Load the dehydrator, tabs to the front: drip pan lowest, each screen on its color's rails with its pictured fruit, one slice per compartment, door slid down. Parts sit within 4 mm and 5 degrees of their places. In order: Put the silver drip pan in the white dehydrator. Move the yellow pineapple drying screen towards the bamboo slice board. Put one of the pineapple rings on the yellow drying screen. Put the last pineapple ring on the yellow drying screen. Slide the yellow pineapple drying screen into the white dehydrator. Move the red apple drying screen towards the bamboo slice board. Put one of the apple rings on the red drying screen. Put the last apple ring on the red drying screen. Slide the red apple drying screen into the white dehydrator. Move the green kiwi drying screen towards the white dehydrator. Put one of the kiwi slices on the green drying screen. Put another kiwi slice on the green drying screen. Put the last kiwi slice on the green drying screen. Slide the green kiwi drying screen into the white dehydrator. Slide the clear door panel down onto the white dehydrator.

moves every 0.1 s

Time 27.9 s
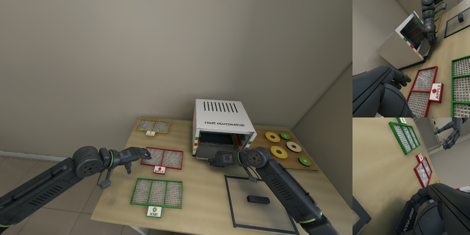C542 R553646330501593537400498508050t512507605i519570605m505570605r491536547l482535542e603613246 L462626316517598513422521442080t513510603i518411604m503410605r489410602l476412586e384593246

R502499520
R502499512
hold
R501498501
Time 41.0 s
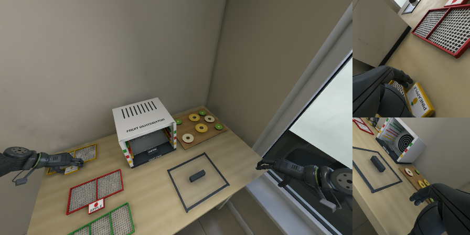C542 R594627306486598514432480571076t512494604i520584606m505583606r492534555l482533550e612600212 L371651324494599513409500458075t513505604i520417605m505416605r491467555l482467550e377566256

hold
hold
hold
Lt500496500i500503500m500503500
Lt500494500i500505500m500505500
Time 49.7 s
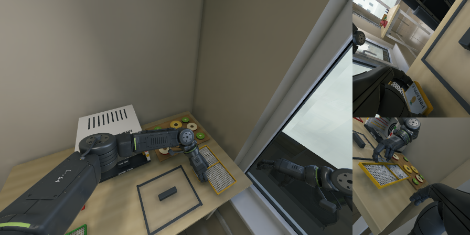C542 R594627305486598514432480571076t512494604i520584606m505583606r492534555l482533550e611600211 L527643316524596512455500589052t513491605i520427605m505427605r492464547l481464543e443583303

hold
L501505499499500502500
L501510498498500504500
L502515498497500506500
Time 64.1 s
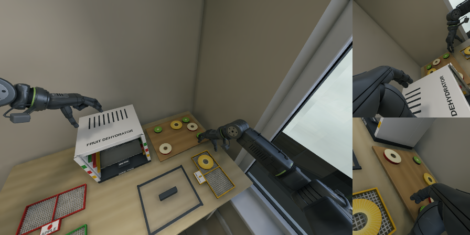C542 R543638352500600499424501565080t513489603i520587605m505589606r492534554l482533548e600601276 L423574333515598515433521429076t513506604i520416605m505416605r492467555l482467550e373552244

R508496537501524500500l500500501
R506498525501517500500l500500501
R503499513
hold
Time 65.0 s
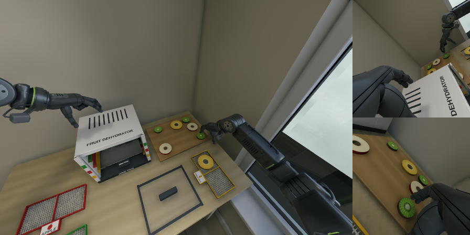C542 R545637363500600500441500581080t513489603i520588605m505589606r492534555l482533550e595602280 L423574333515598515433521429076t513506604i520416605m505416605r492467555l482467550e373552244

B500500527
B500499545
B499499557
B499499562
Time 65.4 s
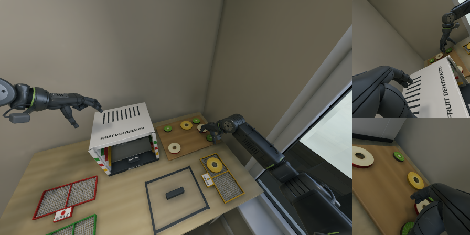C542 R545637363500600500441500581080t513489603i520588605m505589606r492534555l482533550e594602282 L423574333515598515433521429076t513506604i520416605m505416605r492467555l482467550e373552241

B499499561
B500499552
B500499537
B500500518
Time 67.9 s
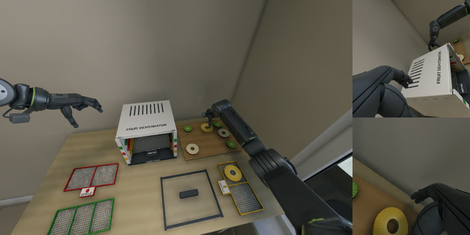C542 R551634392500600500499500600080t513489603i520588605m505589606r492534555l482533550e576595297 L423574333515598515433521429076t513506604i520416605m505416605r492467555l482467550e373552244

R501522498500501499500
R501529498
R501529498
R501526498
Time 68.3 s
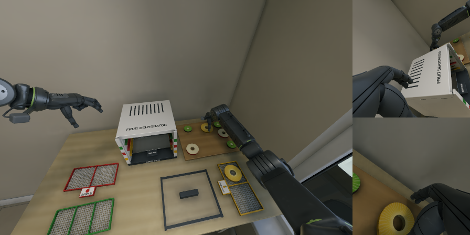C542 R551642392500600500500500600080t513489603i520588605m505589606r492534555l482533550e574597297 L423574333515598515433521429076t513506604i520416605m505416605r492467555l482467550e373552244

R501522498
R501514499
hold
hold
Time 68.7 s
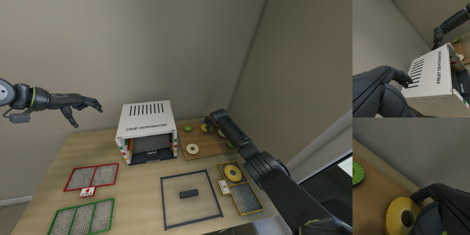C542 R551648392500600500500500600080t513489603i520588605m505589606r492534555l482533550e572598296 L423574333515598515433521429076t513506604i520416605m505416605r492467555l482467550e373552244

hold
hold
Rt499509502i500495501m500495500
Ri500495501
Rt500508501i500496501
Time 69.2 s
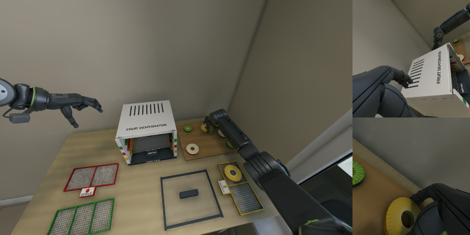C542 R551648392501600500500500600077t512495604i520583606m505585606r492534555l482533550e572598296 L423574333515598515433521429076t513506604i520416605m505416605r492467555l482467550e373552244

Rt500501500i500504499m500496500
Rm500496500
Rm500496499
Rm500501500
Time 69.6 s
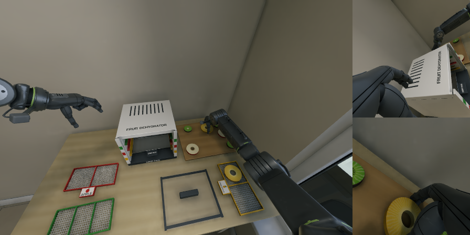C542 R551648392501600500500500600077t513494604i520587605m505582605r492534555l482533550e572598296 L423574333515598515433521429076t513506604i520416605m505416605r492467555l482467550e373552244

Rt500507501i500498501m500499500
R501492497r500500498l501500498
R501481496500499501500
R504472485500496501500i500498500m500496500r500500498
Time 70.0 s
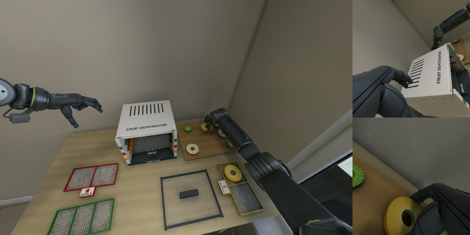C542 R551645392500600500499500600074t513498605i520586605m505584605r492534553l482533548e573598296 L423574333515598515433521429076t513506604i520416605m505416605r492467555l482467550e374552244

R508471466500491501500r500500498l500500498
R513477445500485500500r500500498e554513462
R517487428500480500500
R520494418499477500500
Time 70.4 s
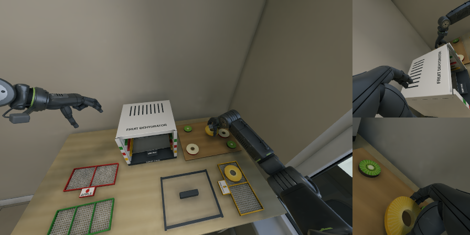C542 R554638378500600501486499599073t513498605i520585605m505583605r492534551l482533546e588602286 L423574333515598515433521429076t513506604i520416605m505416605r492467555l482467550e374552244

R520499414499476500500
R520500414499475500500
R519500414499475500500
R519500414498475500500
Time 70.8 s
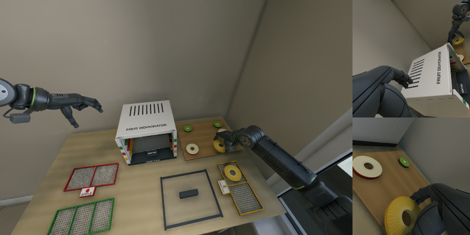C542 R562638347501600502457499590073t513498605i520584605m505583605r492534551l482533546e609600265 L423574333515598515433521429076t513506604i520416605m505416605r492467555l482467550e373552244

R520500414498476501500
R520500414498476501500
R520500414499476500500
R518499415499476500500
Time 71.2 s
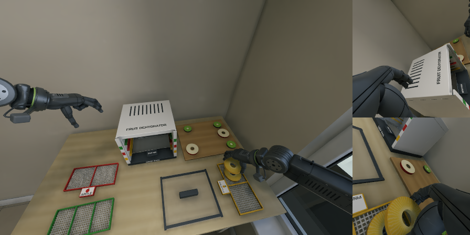C542 R568638319501600502434499575073t513498605i520584605m505583605r492534551l482533546e626580246 L423574333515598515432521429076t513506604i520416605m505416605r492467555l482467550e373552245

R516500416498476500500e516373502
R514505427498479501500e501397515
R513515445498485501500e495443515
R510523464499491500500e498484507
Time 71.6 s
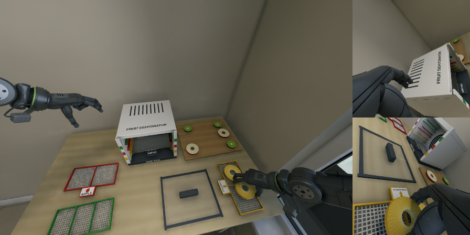C542 R573641297500600500419500559073t513498605i520584605m505583605r492534551l482533546e630545248 L423574334515598515433521429076t513506604i520416605m505416605r492467555l482467550e374552245

R505526480
R502521490
R501513496
R500505498t499503501l500501499
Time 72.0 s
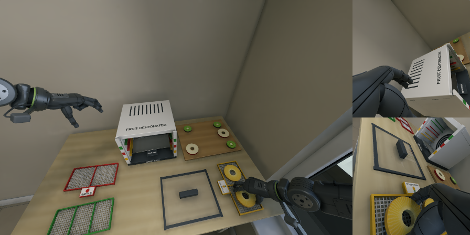C542 R574648294500600500417500556073t513498605i520584605m505583605r492534551l482533546e630549247 L423574333515598515432521429076t513506604i520416605m505416605r492467555l482467550e373552245

hold
Rt499504500m500495500
hold
hold
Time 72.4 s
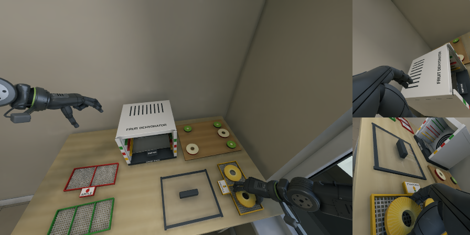C542 R574648294500600500417500556073t512497605i520584605m505583605r492534551l482534545e630550247 L423574333515598515433521429076t513506604i520416605m505416605r492467555l482467550e373552245

R501502499
R500504499
R500506499
R500507499
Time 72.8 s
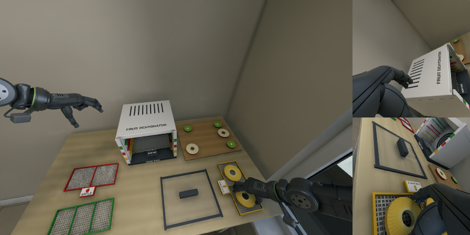C542 R574649294500600500417500556073t512497604i520584605m505582605r492534551l482534545e630552247 L423574333515598515433521429076t513506604i520416605m505416605r492467555l482467550e373552245

hold
hold
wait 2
Rt500503501m500497501
Rt500501500m500499500
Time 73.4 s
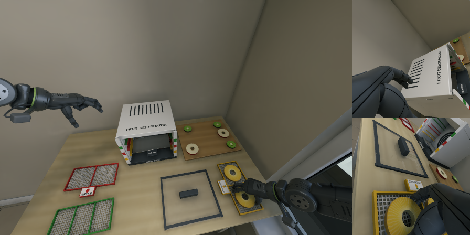C542 R574650294500600500417500556073t512497604i520584605m505582605r492534551l482534545e630553246 L423574333515598515433521429076t513506604i520416605m505416605r492467555l482467550e373552245

Rt500499500i500501500m500501500
Rt500499500i500502500m500501500
Rt500498500i500502500m500502500
Rt500498500i500502500m500503500
Rt500494499i500503499m500505500r500500501l500500501
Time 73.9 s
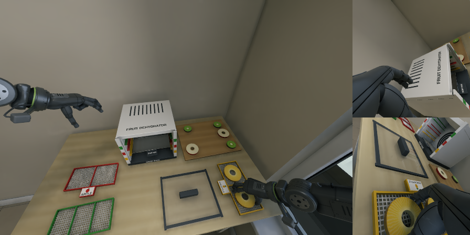C542 R574650294500600500417500556078t512495604i520587605m505584605r492534551l482534545e630553246 L423574333515598515433521429076t513506604i520416605m505416605r492467555l482467550e373552245

Rm500505500r500500502l500499502
Rr500499502l500499503
Rt501499500r500499502
Rr500500502l500499502
Rl500500501
Rl500500501
Rr500500501
hold
R500499499
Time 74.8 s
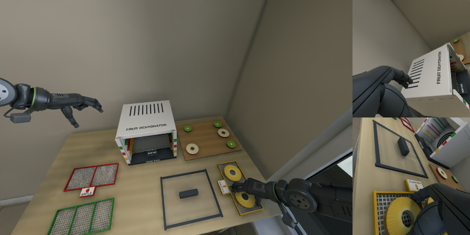C542 R574650294500600500417500556080t513489603i520589604m505590605r492534555l482533550e630553246 L423574333515598515433521429076t513506604i520416605m505416605r492467555l482467550e373552245

R500497499
R499489499
R498479499500501500500
R494473501500506500500
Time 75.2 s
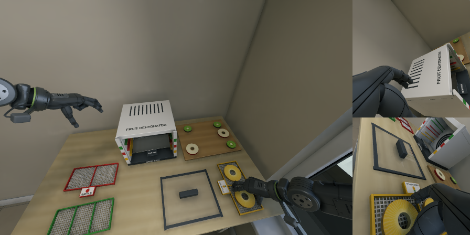C542 R574646294500600500418500557080t513489603i520589604m505590605r492534555l482533550e630550247 L423574333515598515433521429076t513506604i520416605m505416605r492467555l482467550e373552245

R489472504500513500500
R483479507500520500500
R479489510500525500500
R478496511501524501500
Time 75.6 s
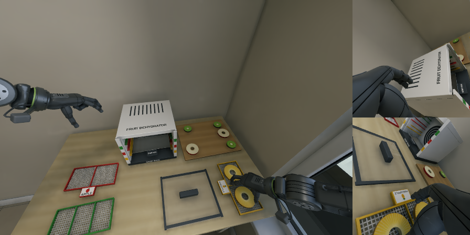C542 R569640296501600499432501573080t513489603i520589604m505590605r492534555l482533550e631550243 L423574333515598515433521429076t513506604i520416605m505416605r492467555l482467550e373552245

R481499511501521501500
R487499508501515501500
hold
hold
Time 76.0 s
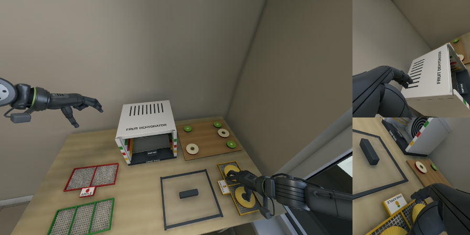C542 R564640299500600500445500583080t513489603i520589604m505590605r492534555l482533550e631557244 L423574333515598515433521429076t513506604i520416605m505416605r492467555l482467550e373552245

hold
R500500499
hold
R500499499 L500499499
R500494499e500495500 L500494499e500495501
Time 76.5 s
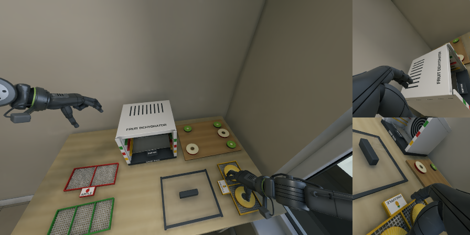C542 R564640299500600500445500584080t513489603i520589604m505590605r492534555l482533550e631558244 L423574333515598515433521429076t513506604i520416605m505416605r492467555l482467550e373552245

R500486499e500487500 L500486499e500487501
R500477499e500478500 L500477499e500478501
R500470499e500471500 L501469498e500472501
R500465499e500467499 L501465498e500470502
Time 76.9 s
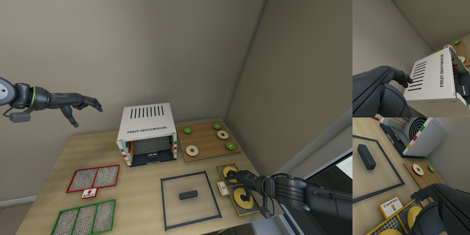C542 R564640299500600500445500584080t513489603i520589604m505590605r492534555l482533550e631557244 L423574333515598515433521429076t513506604i520416605m505416605r492467555l482467550e373552245

R500466499e500468499 L500466499e500470502
R501467499e500469500 L500468499e500470501
R501470499e500470500 L500469499e500470501
R501471499e500471500 L500470499e500470500
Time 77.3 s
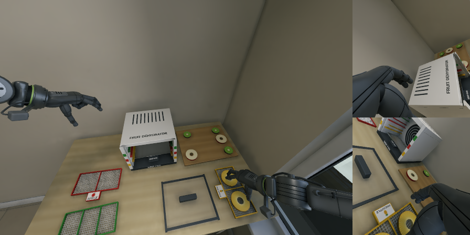C542 R564639299500600500445500583080t513489603i520589604m505590605r492534555l482533550e631555244 L423572334515598515433521429076t513506604i520416605m505416605r492467555l482467550e373551245

R500474499e500474501 L500473498e500471500
R500480499e500479501 L500480498e500474499
R500488499 L500488498
L500495499
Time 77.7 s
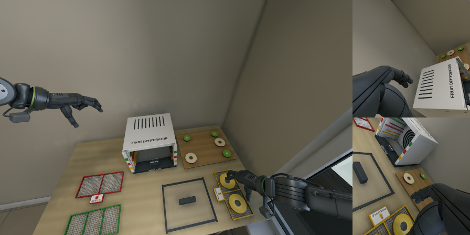C542 R564640299500600500445500584080t513489603i520589604m505590605r492534555l482533550e631557244 L423574333515598515432521429076t513506604i520416605m505416605r492467555l482467550e373552245

hold
hold
hold
hold
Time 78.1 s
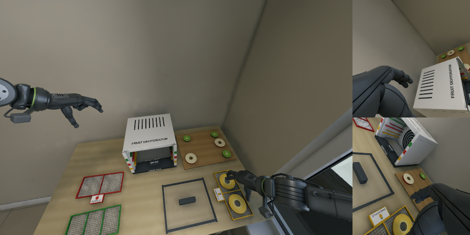C542 R564640299500600500445500584080t513489603i520589604m505590605r492534555l482533550e631558244 L423574333515598515433521429076t513506604i520416605m505416605r492467555l482467550e373552245

R497507500500504500500t500503501i500497501m500497500
R493517502500508500500t500505501i500495501m500495500
R487532505500515499500m500495500
R483543507501520499500t500505501i500497500
